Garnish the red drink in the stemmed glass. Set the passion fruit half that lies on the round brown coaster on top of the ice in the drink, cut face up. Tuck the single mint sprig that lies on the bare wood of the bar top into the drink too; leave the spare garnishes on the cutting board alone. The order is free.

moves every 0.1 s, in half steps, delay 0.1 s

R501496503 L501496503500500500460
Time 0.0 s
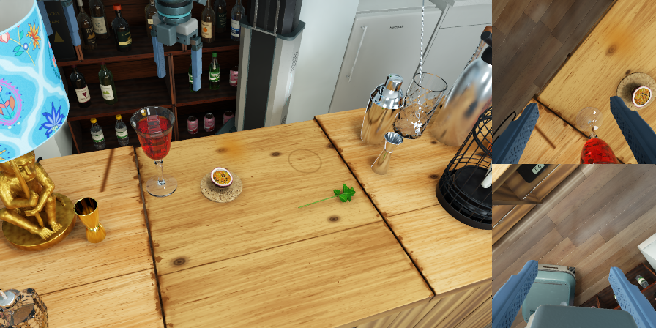C546 R396623465500600500411500545080e406560488 L470623428500600500589500455080e482560450

L514496497500502500460
L535496488500508500460
L560496478501512498460
L581496469503518499500
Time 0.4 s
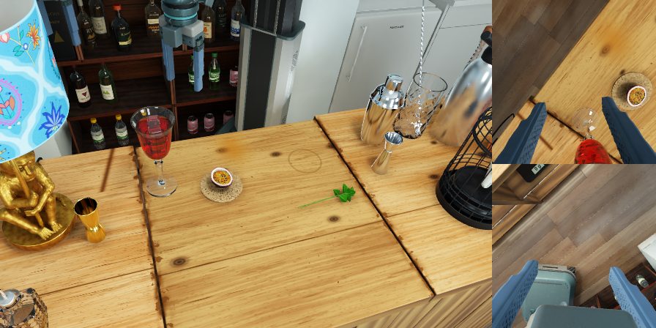C546 R396623465500600500411500545080e406560488 L479623424501600501586500449041e488560448

L592496463503520499500
L597496460501520496500
L598496463501522496500
L598496463501522496500
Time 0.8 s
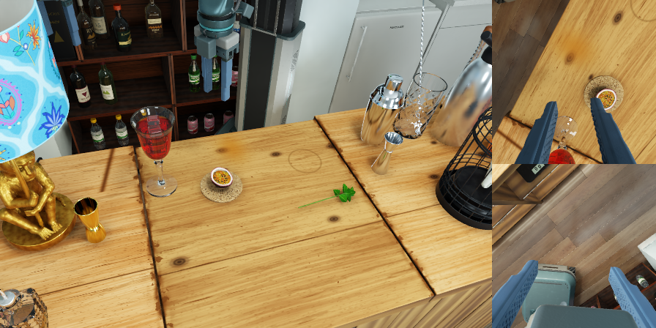C546 R396623465500600500411500545080e406560488 L497623417502600502578499438036e504560439

L599496461501522496500
L599496461503520497500
L596496462503520499500
L596496462501522498500
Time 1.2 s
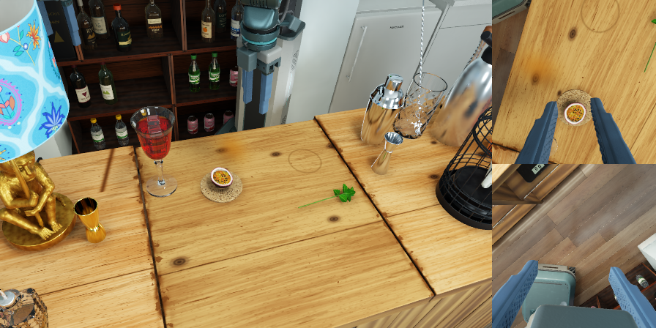C546 R396623465500600500411500545080e406560488 L518623408504600503568500426036e521560430

L599494461501522496500
L599494461501520496500
L596496462501520496500
L596494462501522496500
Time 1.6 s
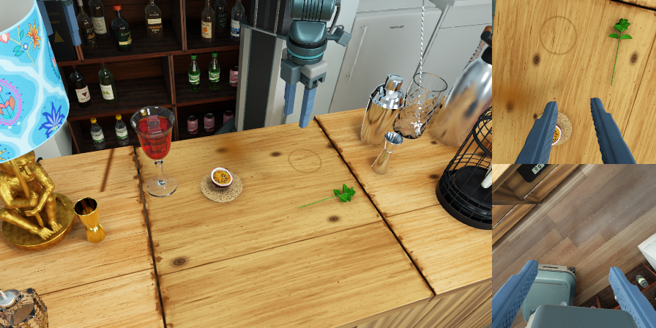C546 R396623465500600500411500545080e406560488 L538623399507600504555500417036e538560422

L594494463501522496500
L590494466501520498500
L573494472501516498500
L555494480501512498500
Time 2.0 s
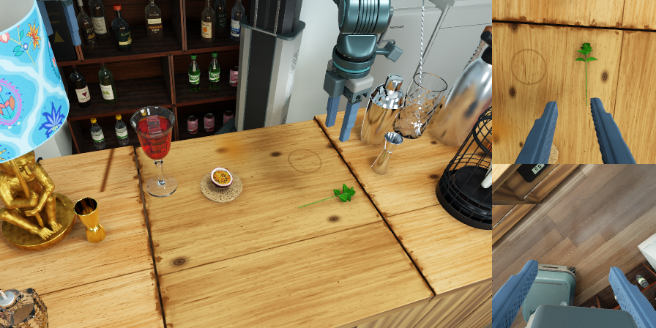C546 R396623465500600500411500545080e406560488 L557623391509600504543500410036e553560414

L530494490
L512494496
L500494500500500500500
L499494504
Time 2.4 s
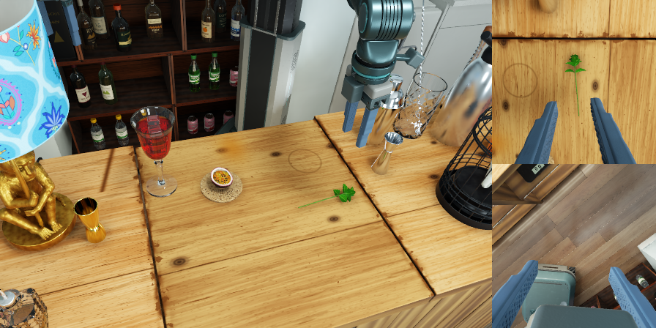C546 R396623465500600500411500545080e406560488 L561623389509599504540500408036e556560412

hold
R499500502 L499498504
R499510502e499514497 L499508502e497514497
R499522502e499526497 L499522502e499526497
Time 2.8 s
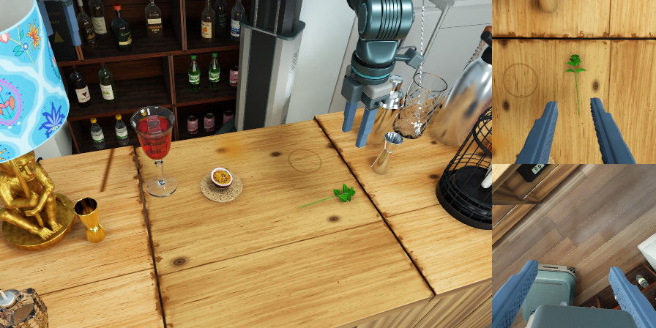C546 R396624465500600500411500545080e406561488 L561624390509599504540500408036e556561412

R501536503e500538500 L499536502e499538497
R501548503e500544500 L499546502e500544500
R501556503e500546500 L501556503e502546501
R499556504e498546499 L501554503e502546501
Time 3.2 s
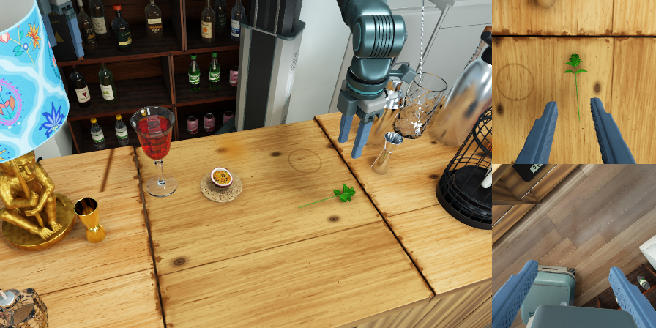C546 R396633465500600500411500545080e406570488 L561633389509600504540500408036e556570412

R499554504e498546499 L500552504e498546499
R499554502e498544499 L499554504e498544499
R499554502e499544497 L499552502e499544497
R501554503e501544498 L499552502e499544497
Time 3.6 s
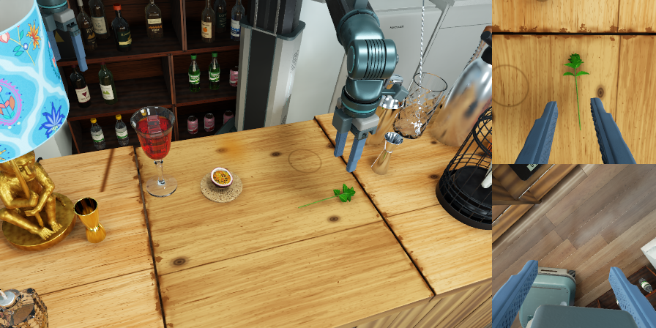C546 R396643465500600500411500545080e406580488 L561643390509600504540500408036e556580412

R501554503e500544500 L499552502e499544497
R501556503e501546498 L499554502e498546499
R499554502e498546499 L499554502e499546497
R499554502e498544499 L501554503e498544499
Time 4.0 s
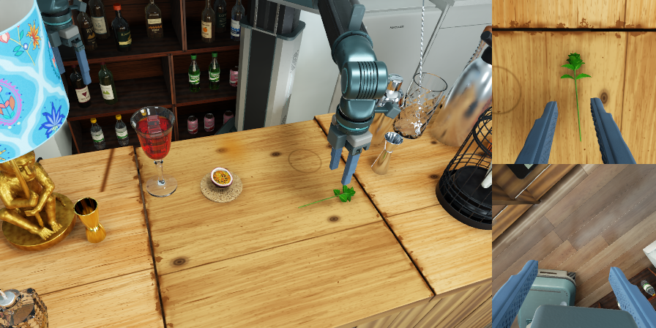C546 R396653465500600500411500545080e406590488 L561653389509600504540500408036e556590412

R499550504e498546499 L500548504e498546499
R499538504e498542499 L501538503e496542499
R499522502e498526499 L499522502e497526497
L499504502
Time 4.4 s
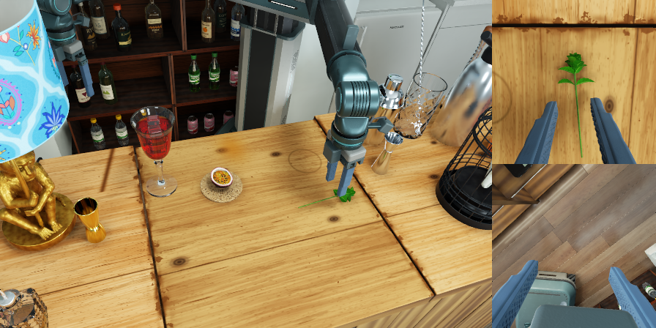C546 R396662465500600500411500545080e406599488 L561662389509599504540500408036e556599412

R501494503
hold
hold
hold
R499500502 L499500502
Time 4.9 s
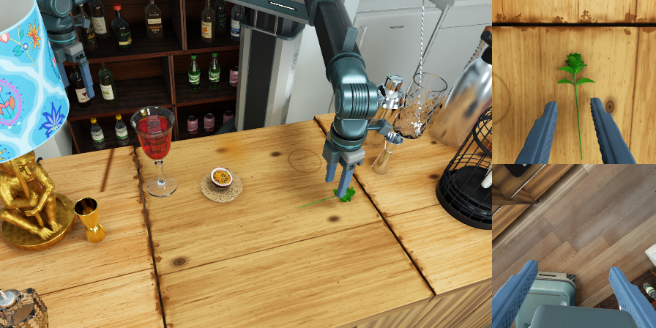C546 R396662465500600500411500545080e406599488 L561662390509599504540500408036e556599412

R499512502e498516499 L499512502e498516499
R499528502e500532500 L499528502e498532499
R499540502e500542500 L501538503e498542499
R501538503e500542500 L501538503e498542499
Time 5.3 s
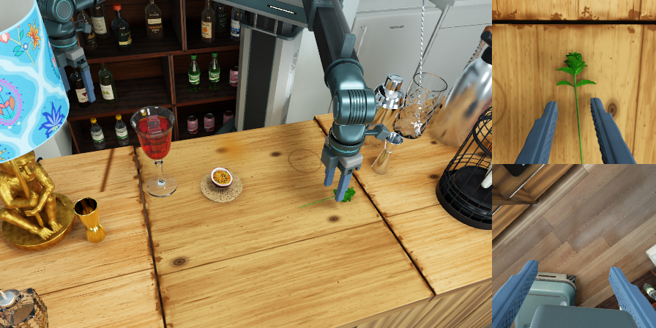C546 R396668465500600500411500545080e406605488 L561667390509599504540500408036e556605412

R501528503e500532500 L501526503e498532499
hold
hold
L499494504
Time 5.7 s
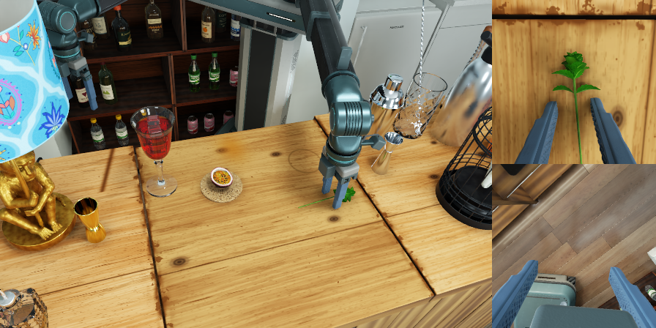C546 R396672465500600500411500545080e406609488 L561671390509599504540500408036e556609412

hold
L499496502
L500494500500500500469
L503494499
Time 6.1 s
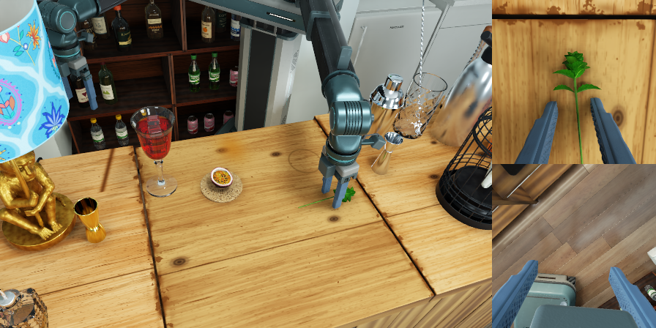C546 R396672465500600500411500545080e406609488 L561671390509599504540500408036e556609412

L503496497
hold
hold
hold
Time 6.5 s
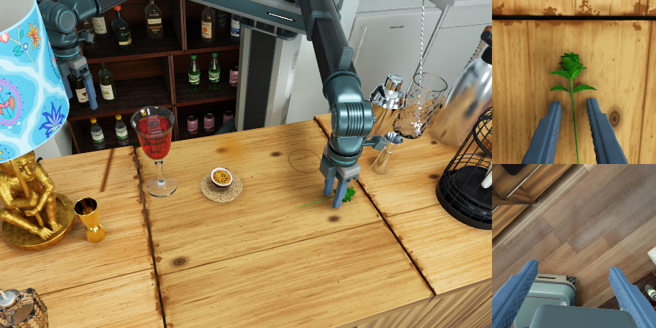C546 R396671465500600500411500545080e406608488 L561671389509599504540500408014e556608411

hold
L499496502
hold
hold
L499496502500500500496
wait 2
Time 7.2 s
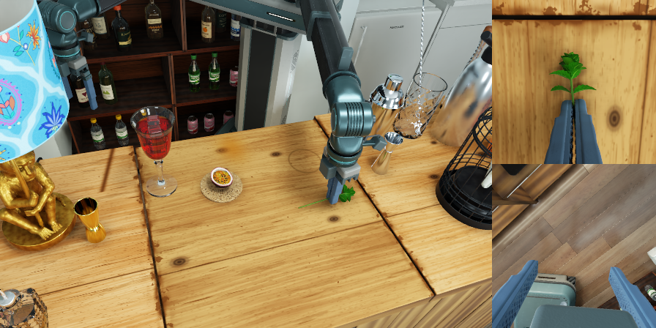C546 R396671465500600500411500545080e406608488 L561671389509599504540500408002e556608411

L500496506504494501500
L499496508509486505500
L500494506509484505500
L499494504505490504500
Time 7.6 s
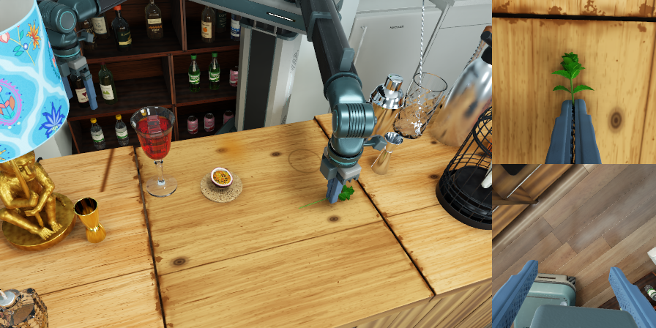C546 R396672465500600500411500545080e406609488 L561671389506599509546505411001e558609409

hold
R499496504
R499496502
hold
hold
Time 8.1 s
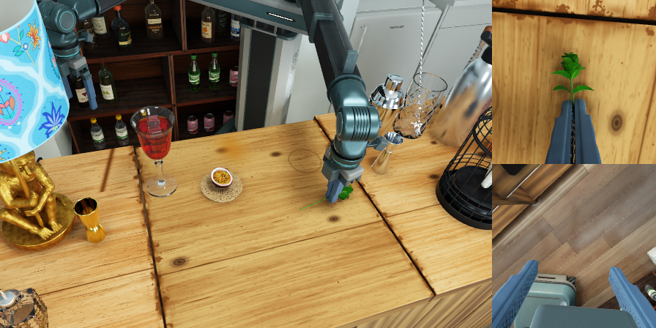C546 R396671465500600500411500545080e406608488 L561671390505599510548507413001e558608408

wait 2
L499496504503492503500
L495494507506484507500
L491492507509478510500
L483490506511472515500
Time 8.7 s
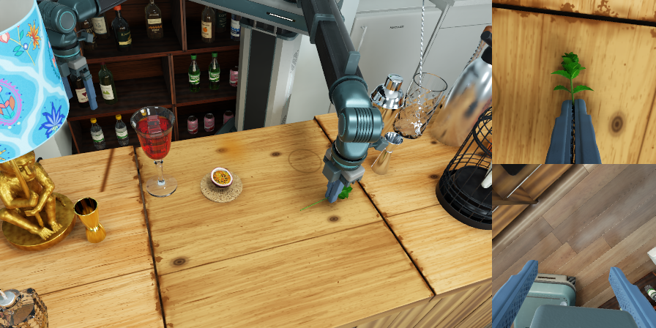C546 R396672465500600500411500545080e406609488 L560671390500599514556512418001e560609406

L473488504511468517500
L463488503510468519500
L452484503507468520500
L446482501507468522500
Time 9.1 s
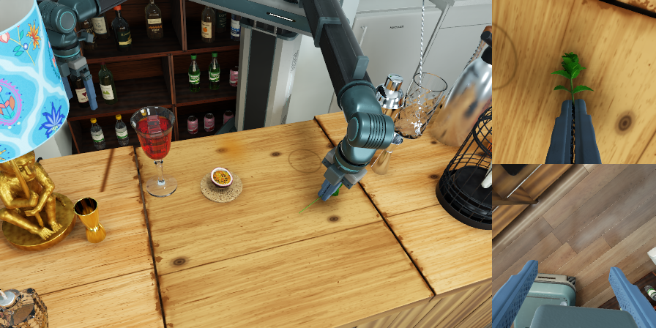C546 R396672465500600500411500545080e406609488 L554670390485597519569524432001e563609403

L444480502507468522500
L442478501509468521500
L439474502511470521500
L437472501511470521500
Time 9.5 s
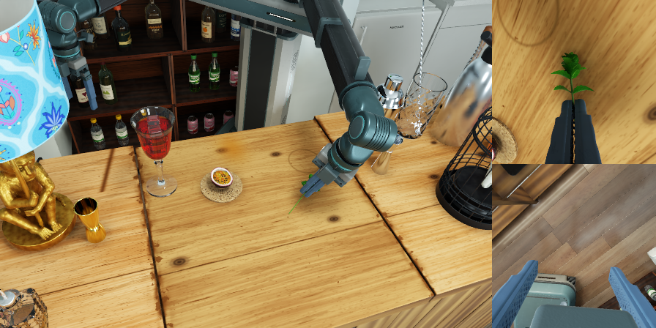C546 R396672465500600500411500545080e406609488 L540666390463591520579542454001e563609403

L438470504513472522500
L436466505515472523500
L438464506515472521500
L440462507517474522500
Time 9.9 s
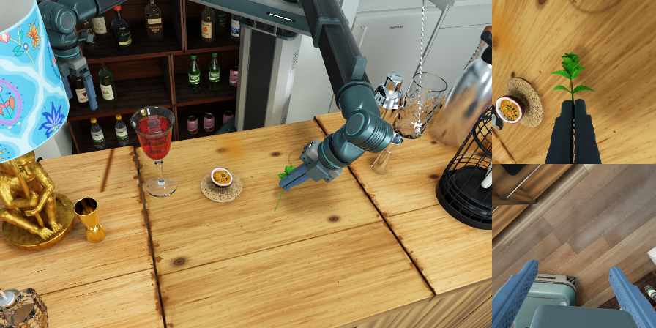C546 R396672465500600500411500545080e406609488 L528661391448583519579556473001e561609404

L440458507519476522500
L441456507521476523500
L441454507522476521500
L443450508524478522500
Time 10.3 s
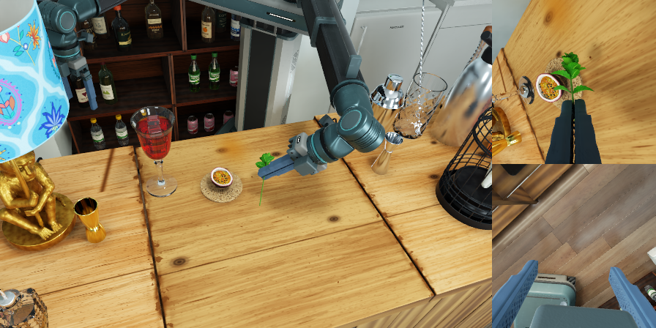C546 R396672465500600500411500545080e406609488 L514652392430569519570571500001e558609405

L445448509525480523500
L448448508525482523500
L446444507525482523500
L448442506525484523500
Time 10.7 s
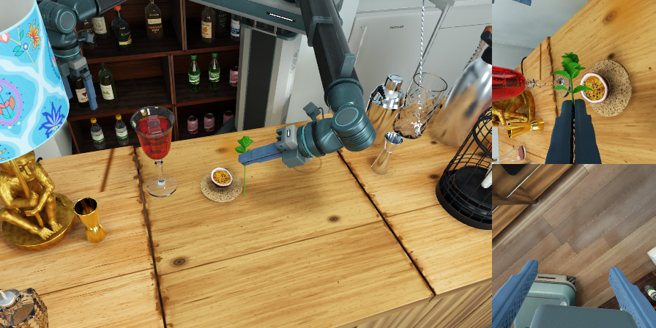C546 R396672465500600500411500545080e406609488 L504644393419555520559578520001e555609405

L453442505528484522500
L454440503528486522500
L454438503527486523500
L454438502527486523500
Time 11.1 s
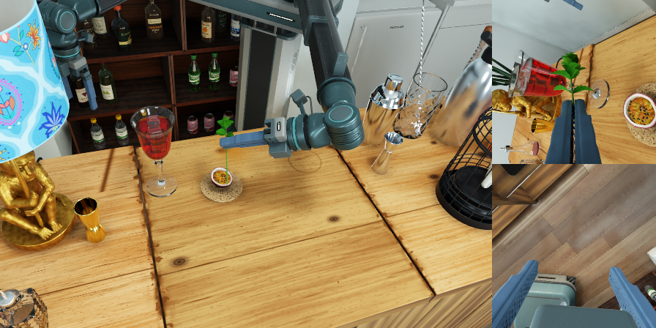C546 R396672465500600500411500545080e406609488 L494632393409537520542580542001e551609406

L457436500528486522500
L460436499528488522500
L460436497528488522500
L461436496529488524500
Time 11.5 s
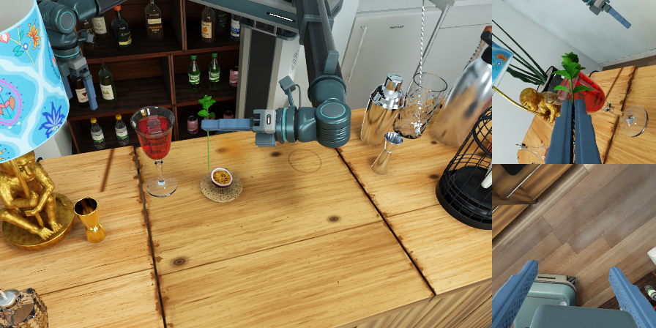C546 R396672465500600500411500545080e406609488 L483619393403516516523573565001e546609407

L464438494528488522500
L464438494528488522500
L464440494530488522500
L466442493530486522500
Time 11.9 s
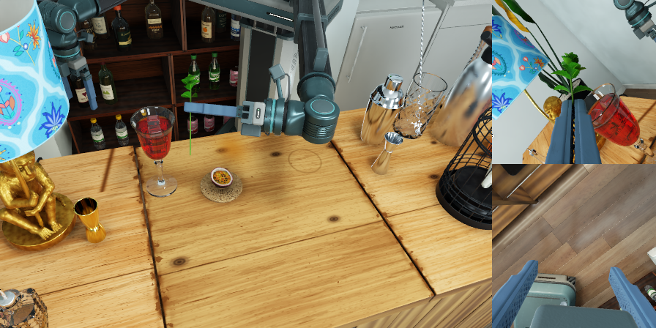C546 R396672465500600500411500545080e406609488 L476609391401499510508562578001e540609410

L466448493529486520500
L466452493531488519500
L465456495531488519500
L467462498532486517500
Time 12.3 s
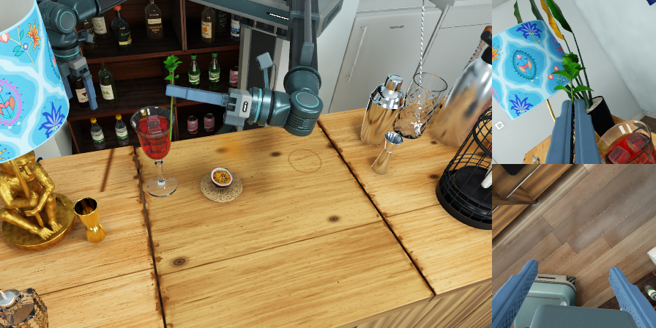C546 R396672465500600500411500545080e406609488 L469599389401484499492542591001e534609415

L464470503533486515500
L465476508534486513500
L462486515533488509500
L462496522532490506500
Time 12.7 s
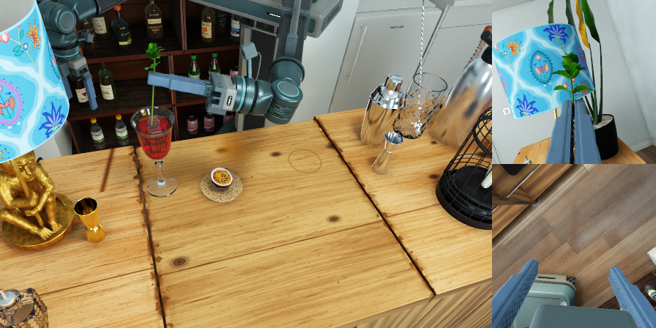C546 R396672465500600500411500545080e406609488 L461594390404476484480517596001e525609425

L470500523525492503500
L480500518516494502500
L492498510508498501500
hold
